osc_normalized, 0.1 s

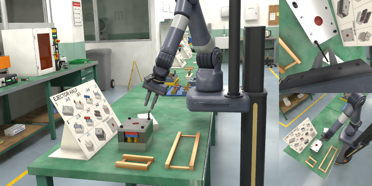R 328 299 164, 37 -6 -93, 92 -13 37, 22. Base. Camera 6 1712 531, 25 -95 -21, -97 -24 -5

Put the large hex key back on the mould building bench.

[-0.020, -0.004, 0.003, -0.017, -0.111, 0.004, 0.60, 0.000, 0.000, 0.000]
